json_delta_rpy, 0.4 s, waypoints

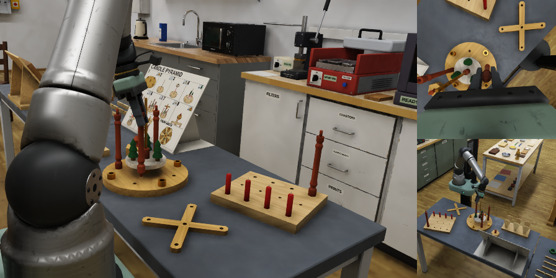R 386 418 208, 22 -22 -95, -71 -70 0, 19. Base. Camera -90 -484 494, 58 75 -31, 80 -60 5

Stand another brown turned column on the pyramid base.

{"arm": {"position": {"x": -15.1, "y": 11.6, "z": -15.3}, "rotation": {"roll": 0.2, "pitch": 0.1, "yaw": 0.0}, "grip": 0.00}}
